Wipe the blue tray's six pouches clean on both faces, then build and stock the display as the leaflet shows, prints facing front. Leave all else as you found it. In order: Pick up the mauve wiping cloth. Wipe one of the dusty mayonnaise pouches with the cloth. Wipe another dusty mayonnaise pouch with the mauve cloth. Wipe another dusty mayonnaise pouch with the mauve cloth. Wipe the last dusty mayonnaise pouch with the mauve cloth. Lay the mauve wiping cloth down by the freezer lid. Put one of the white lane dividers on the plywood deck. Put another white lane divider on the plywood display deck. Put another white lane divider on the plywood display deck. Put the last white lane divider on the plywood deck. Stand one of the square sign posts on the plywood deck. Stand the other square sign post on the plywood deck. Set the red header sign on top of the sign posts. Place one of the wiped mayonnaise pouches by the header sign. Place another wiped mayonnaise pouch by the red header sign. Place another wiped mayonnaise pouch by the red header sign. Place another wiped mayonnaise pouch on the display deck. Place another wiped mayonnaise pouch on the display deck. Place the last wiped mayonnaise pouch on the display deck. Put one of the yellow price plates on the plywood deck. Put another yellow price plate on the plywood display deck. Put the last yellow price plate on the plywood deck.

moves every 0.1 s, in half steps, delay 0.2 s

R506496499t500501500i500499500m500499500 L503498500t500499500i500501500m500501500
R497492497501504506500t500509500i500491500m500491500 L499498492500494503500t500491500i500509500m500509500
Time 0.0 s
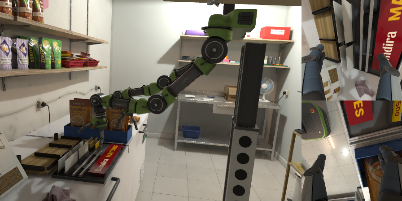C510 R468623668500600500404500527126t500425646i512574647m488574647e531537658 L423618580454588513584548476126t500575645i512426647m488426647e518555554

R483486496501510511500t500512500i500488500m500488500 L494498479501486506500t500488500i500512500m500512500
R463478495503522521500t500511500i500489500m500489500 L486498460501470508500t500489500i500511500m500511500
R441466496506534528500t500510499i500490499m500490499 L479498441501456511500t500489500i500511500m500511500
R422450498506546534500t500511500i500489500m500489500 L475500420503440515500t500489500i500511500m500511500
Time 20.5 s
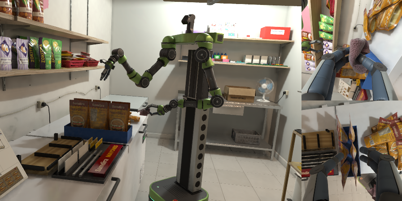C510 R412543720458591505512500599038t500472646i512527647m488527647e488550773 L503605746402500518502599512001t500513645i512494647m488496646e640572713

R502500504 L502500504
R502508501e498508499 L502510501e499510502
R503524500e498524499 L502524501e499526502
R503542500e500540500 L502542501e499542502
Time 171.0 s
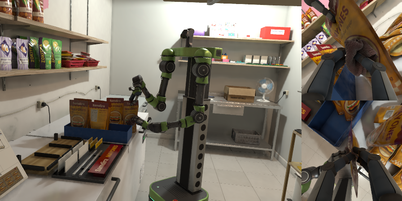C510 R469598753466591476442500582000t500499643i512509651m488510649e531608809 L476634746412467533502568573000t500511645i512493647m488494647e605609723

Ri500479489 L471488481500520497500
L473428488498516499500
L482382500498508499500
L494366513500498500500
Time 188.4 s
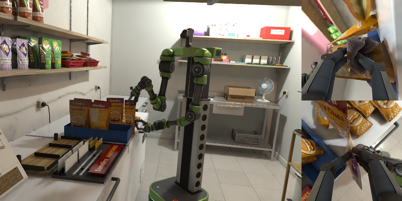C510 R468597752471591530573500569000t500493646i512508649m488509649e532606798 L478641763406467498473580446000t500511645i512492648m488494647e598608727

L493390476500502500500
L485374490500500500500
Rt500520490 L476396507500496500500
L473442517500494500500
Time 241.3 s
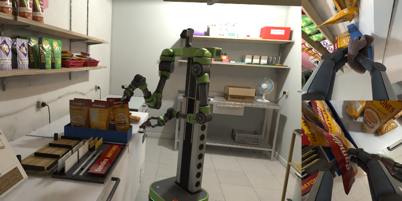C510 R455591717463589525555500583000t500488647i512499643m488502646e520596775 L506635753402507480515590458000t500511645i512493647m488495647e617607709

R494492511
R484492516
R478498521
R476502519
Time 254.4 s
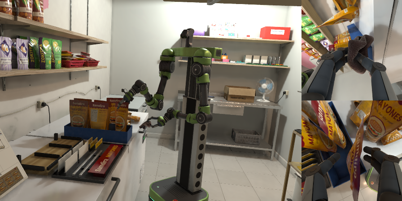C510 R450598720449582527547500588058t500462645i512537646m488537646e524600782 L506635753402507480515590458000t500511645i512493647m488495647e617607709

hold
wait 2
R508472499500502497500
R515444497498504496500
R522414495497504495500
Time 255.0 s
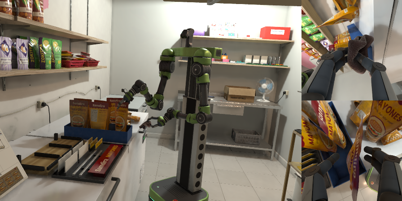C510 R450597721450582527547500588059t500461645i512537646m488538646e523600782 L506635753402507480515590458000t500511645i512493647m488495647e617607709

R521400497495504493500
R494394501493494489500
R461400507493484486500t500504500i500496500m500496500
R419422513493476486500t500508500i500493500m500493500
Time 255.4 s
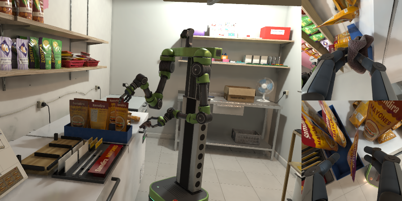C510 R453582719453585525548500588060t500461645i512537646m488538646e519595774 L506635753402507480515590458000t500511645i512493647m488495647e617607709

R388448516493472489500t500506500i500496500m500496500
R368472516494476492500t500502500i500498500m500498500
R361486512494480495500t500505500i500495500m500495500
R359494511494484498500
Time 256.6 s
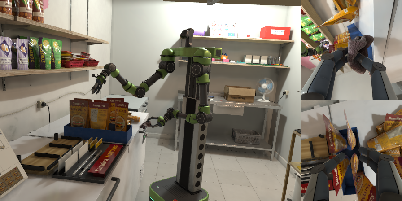C510 R389572724458591504518504598035t500474646i512526647m488526646e478570776 L506635753402507480515590458000t500511645i512493647m488495647e617607709

R414500507496490499500
R449498505
R477498502499496502500
hold
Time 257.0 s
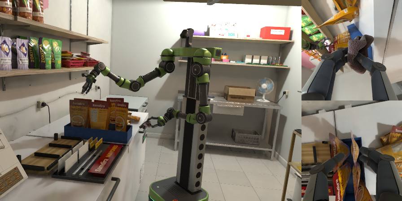C510 R372572725459591499512506599038t500472646i512527647m488526646e469558778 L506635753402507480515590458000t500511645i512493647m488495647e617607709

hold
hold
hold
hold
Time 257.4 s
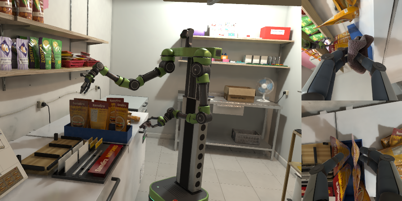C510 R371572725458591499511507599038t500472646i512527647m488526646e468557778 L506635753402507480515590458000t500511645i512493647m488495647e617607709

hold
R504498498
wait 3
R503518500
R506542499
R506570499500502500500
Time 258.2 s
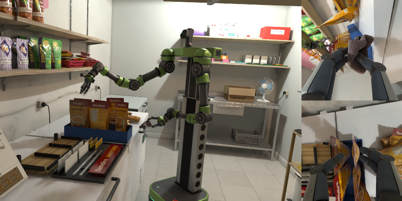C510 R371573725458591499512507599038t500472646i512527647m488526646e468558778 L506635753402507480515590458000t500511645i512493647m488495647e617607709

R506584499t500504500i500496500m500497500
R504586501502502501500t500505499
R504578501t500503500i500497500
R504566501t500506498i500496499m500496499
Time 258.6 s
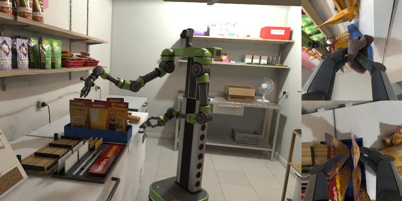C510 R372586724458591499512507599033t500474646i512525647m488525646e471563779 L506635753402507480515590458000t500511645i512493647m488495647e617607709

R504558501499502502500t500511497i500492498m500492498
R504552501t500500501i500499500m500500501
R504544501t500496501i500502501m500502501
R503530500t500494502
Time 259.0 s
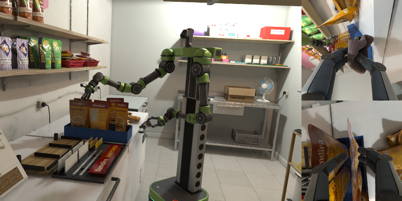C510 R372597724457590500513507599020t500482644i512519645m488519645e474567780 L506635753402507480515590458000t500511645i512493647m488495647e617607709

hold
hold
Rt500504500i500496500m500496500
Rt500505500i500495500m500495500
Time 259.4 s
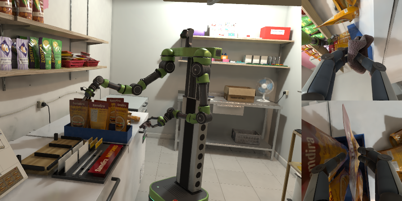C510 R372601724457590499513507599029t500476646i512523647m488523646e474568780 L506635753402507480515590458000t500511645i512493647m488495647e617607709

Rt500505500i500495500
Rt500505500i500495500m500495500
Rt500505500i500495500m500495500
Rt500505500i500495500m500495500
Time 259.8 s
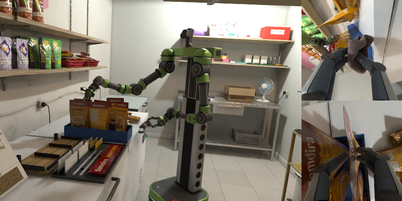C510 R372601724457590499513507599020t500481646i512518647m488519647e474568780 L506635753402507480515590458000t500511645i512493647m488495647e617607709

Rt500505500i500495500m500495500
Rt500505500i500495500m500495500
Rt500505500i500495500m500495500
Rt500506500i500495500m500494500
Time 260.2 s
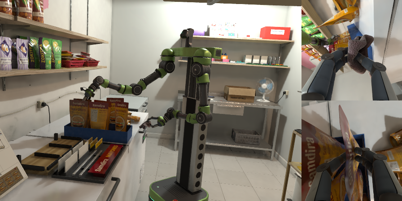C510 R372601724457590499513507599010t500487646i512513647m488514647e474568780 L506635753402507480515590458000t500511645i512493647m488495647e617607709

Rt500506500i500494500m500494500
Rt500507499i500494499m500493499
Rt500508499i500493499m500492499
Rt500506499i500493499m500492499
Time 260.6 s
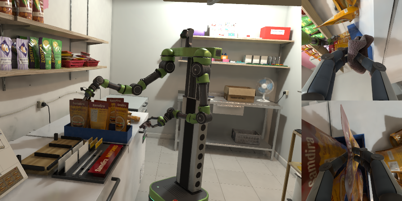C510 R372601724457590499513507599002t500491647i512509648m488510648e474568780 L506635753402507480515590458000t500511645i512493647m488495647e617607709

Rt500502499i500493499m500492499
Rt500508497i500494498m500493497
Rt500517492i500488494m500487493
Rt500524487i500484491m500482490
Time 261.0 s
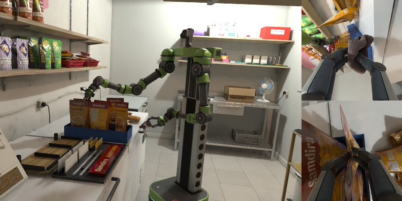C510 R372601724457590499513507599000t500492647i512505648m488506648e474568780 L506635753402507480515590458000t500511645i512493647m488495647e617607709

Rt500525486i500482490m500481490
hold
hold
hold
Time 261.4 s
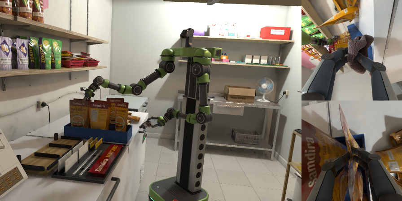C510 R372601724457590500513507599000t500494646i512504647m488507648e474568780 L506635753402507480515590458000t500511645i512493647m488495647e617607709

Ri500483492
R504494501
hold
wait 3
Ri500485493
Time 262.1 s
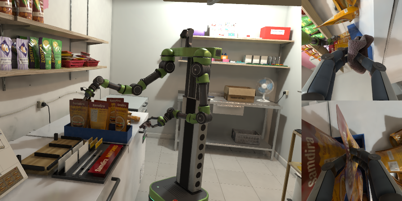C510 R372601725457590500513507599000t500493647i512502645m488506648e474568780 L506635753402507480515590458000t500511645i512493647m488495647e617607709

R504488501 L503498500504502501500
R504478501 L501498496512506502500
R503456500 L499496492520512504500
R503430500 L499496489529516503500
R503396503 L499494489535520505500
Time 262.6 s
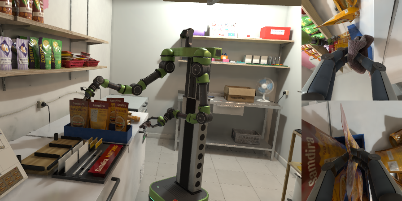C510 R372600725457590500513507599000t500492647i512502645m488506648e474568780 L506635753402507482514591461000t500511645i512493647m488495647e619606708

R505368509 L499494489539522506500
R509356523 L499494489541524507500
R512368539 L499494489541524507500
R518402554 L497494487542524506500
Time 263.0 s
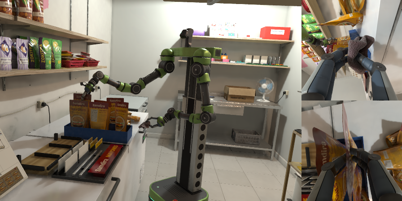C510 R372585725457590499513507599000t500492648i512501645m488505648e471563780 L505635751400507495508597479000t500511645i512493647m488494647e628604705

R525442564 L496494486540524505500
R537472572 L494494482542522506500
R551486573 L491496480541522507500
R571490569 L489498473542518506500
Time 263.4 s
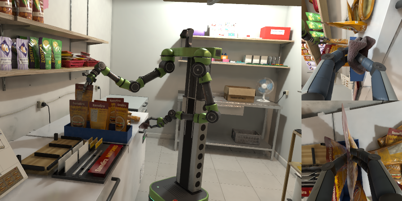C510 R374570734457590499513507599000t500492648i512501644m488505648e470564783 L504634749401504510505600501000t500511645i512493647m488494647e637602709

R587490561 L487500469543516507500
R603492548 L484500466545516506500
R617492534 L482500465546516507500
R631492520503500500500 L481500463546516507500
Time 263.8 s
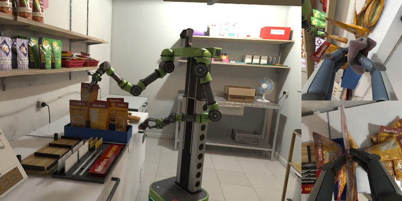C510 R385570745457590499513507599000t500492648i512501644m488505648e476575789 L501635745402498520503597525000t500511645i512493647m488494647e639602719

R639492508 L481500463546516507500
R642492501504500498500 L481500463545516506500
R645494497504500498500 L481500463545516506500
R645500497504500498500 L484498466540514505500
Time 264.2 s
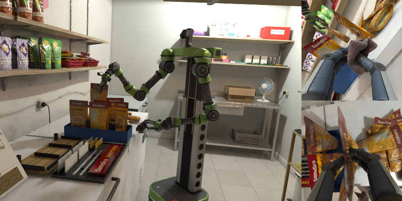C510 R405570749457590500513506599000t500492648i512501645m488505648e487585790 L497635739404489527504587548000t500511645i512493647m488494647e632604728

R645514500504500498500 L487498471533510504500
R642530503504496498500 L492498481523506503500
R643546506504486498500
R640556509504474498500
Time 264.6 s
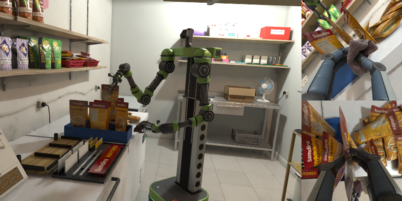C510 R431573749457590502512503599000t500492648i512502645m488505647e500594790 L494635733407480531506574567000t500511645i512493647m488494647e624606729

R635558513504464498500
R621556514503456500500
R608550514503452500500
R588544513501450498500
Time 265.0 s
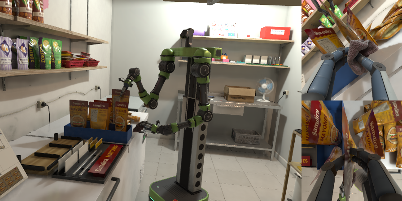C510 R451582750457590498498501600000t500492648i512502645m488505647e517603797 L494635732407479531506573568000t500511645i512493647m488494647e623607729

R572538513501448498500
R554534510500450500500
R539530509500452500500
R525520508500456500500
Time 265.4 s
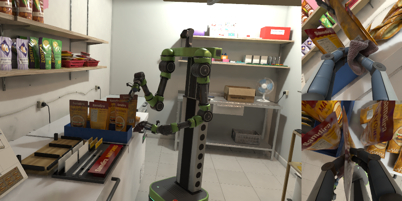C510 R465591752460591487470500595000t500492648i512502646m488505647e529607806 L494635732407479531506573568000t500511645i512493647m488494647e623607729

R513508506500460500500
R506500502500470500500
hold
hold
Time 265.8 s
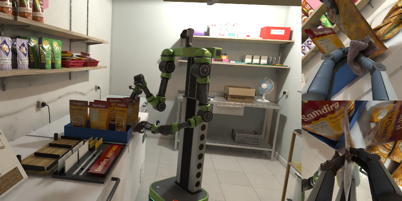C510 R469595752464590478447499585000t500492648i512502646m488505647e530607808 L494635732407479531506573568000t500511645i512493647m488494647e623607729

R504492501498498499500
hold
hold
hold
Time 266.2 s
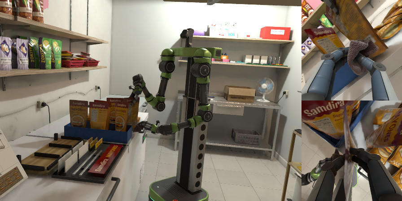C510 R468595752465590476443500582000t500492648i512502646m488505647e530607808 L494635732407479531506573568000t500511645i512493647m488494647e623607729

hold
hold
R503494503
R503496503
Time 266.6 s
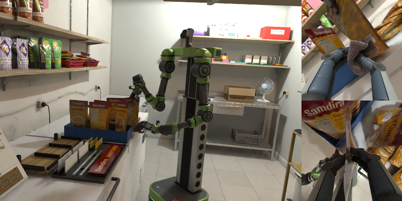C510 R468595752465591476443500582000t500492647i512503646m488506648e530607808 L494635732407479531506573568000t500511645i512493647m488494647e623607729

hold
hold
hold
hold
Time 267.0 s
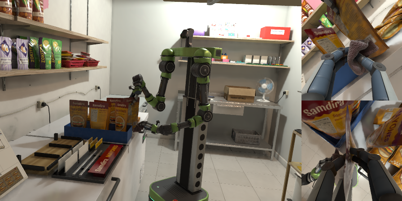C510 R468595752465591476443500582000t500493647i512503646m488506648e530607808 L494635732407479531506573568000t500511645i512493647m488494647e623607729

hold
hold
hold
hold
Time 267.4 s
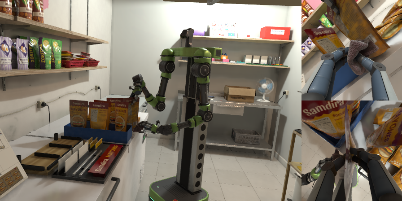C510 R468595752465591476443500582000t500493647i512503646m488506648e530607808 L494635732407479531506573568000t500511645i512493647m488494647e623607729

R504498501 L485508506503504503500
R504504501 L466518513506506508500
R504510501 L443532523510510513500
R504512501 L427538528511512515500
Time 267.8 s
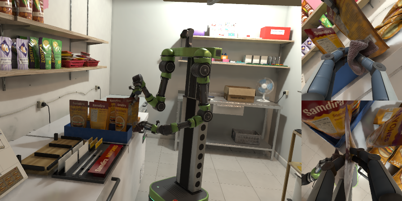C510 R468596752465591476443500582000t500493647i512503646m488506648e531608808 L493636733408478532507572569000t500511645i512493647m488494647e620607728

R503512503500500500500 L426530530510512513500
R503510503 L433516531508512509500
L447504529503510505500
L457490527502510501500
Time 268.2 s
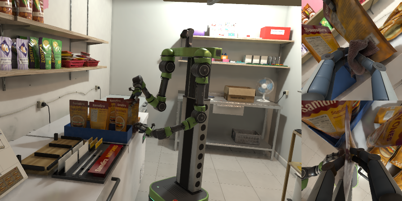C510 R468599752465591476443500582000t500493647i512503646m488506648e533608810 L481641737412469536505569573000t500511645i512493647m488494647e603609723

L463458519500510500500
L467424512500512500500
L480390512500506500500
L494374516500498500500
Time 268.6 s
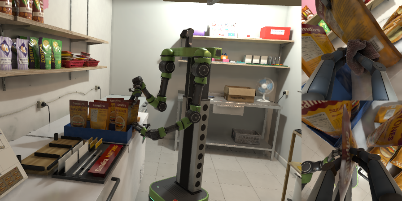C510 R468600753465591476443500582000t500493647i512502646m488506648e534608810 L473638741415467540509568573000t500511645i512493647m488494647e597608721

L514396524500488500500
L528440529500482500500
L534510525502482501500
R506494499 L531570515502484501500
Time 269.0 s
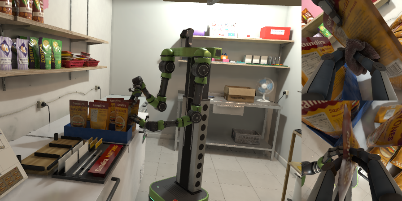C510 R468600753465591476443500582000t500492648i512502645m488506648e534608810 L472621744414468539508568573000t500511645i512493647m488494647e605609723

L519616502502492501500
L505634491500502500500
L488606483500512500500
L478556477500518500500
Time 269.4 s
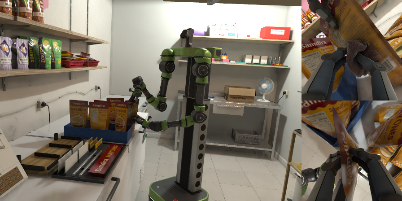C510 R469600753465591476443500582000t500492648i512501644m488505648e534608810 L476632746411467532502568573000t500511644i512493647m488494647e605609723

L472484480500520500500
L476424485500516500500
L487380500500508500500
L499368514500498500500
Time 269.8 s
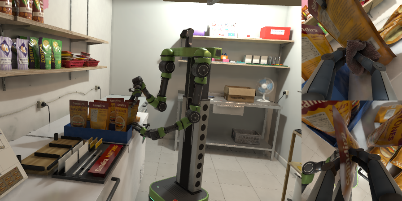C510 R468600752465591476443500582000t500492648i512500644m488506648e534608810 L472639743415467540508568573000t500511645i512493647m488494647e596608721

L514394524500488500500
L526440529502482501500
L531510523502480501500
L531570515502484501500
